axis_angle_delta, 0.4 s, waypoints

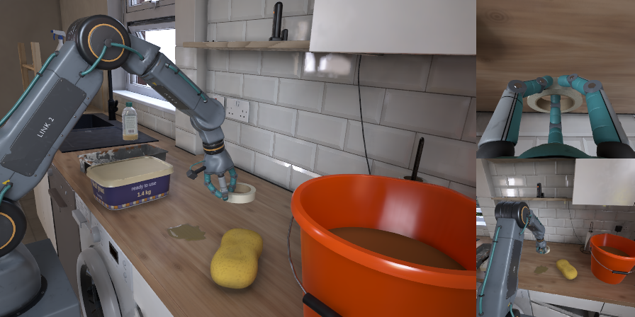R 623 13 73, 28 1 -96, 44 89 14, 15, tips 0 -14 146, 12 6 145, -17 9 147. Camera 71 -705 461, 61 73 -29, 78 -63 5

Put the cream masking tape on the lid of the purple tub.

position: -4.9 5.9 7.4; rotation: -0.03 0.10 0.99 8.0; gripper: 0.0; thumb: 0.0 0.8 -0.4; index: -0.8 0.3 -0.2; middle: 1.4 -1.1 -0.8
